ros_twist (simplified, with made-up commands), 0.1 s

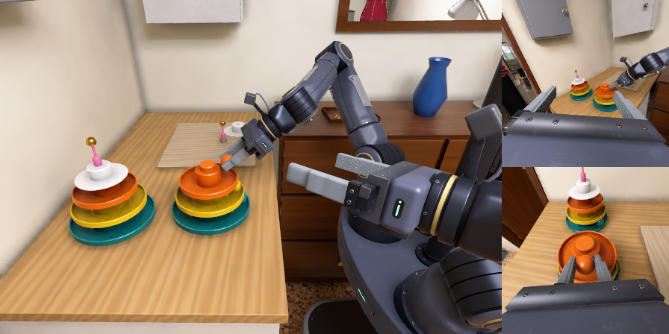R 480 -167 145, 80 6 -60, 8 -100 0, 34. L 356 178 327, 67 -74 -7, -72 -63 -28, 110. Base. Camera 476 495 526, -7 -85 -52, -100 9 -1

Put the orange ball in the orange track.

right_twist: {linear: {x: -0.004, y: 0.002, z: -0.055}, angular: {x: 0.00, y: 0.00, z: 0.00}}
right_gripper: {position: 0.031}
left_twist: {linear: {x: 0.000, y: 0.000, z: 0.000}, angular: {x: 0.00, y: 0.00, z: 0.00}}
left_gripper: {position: 0.110}
cmd_vel: {linear: {x: 0.000, y: 0.000}, angular: {z: 0.00}}
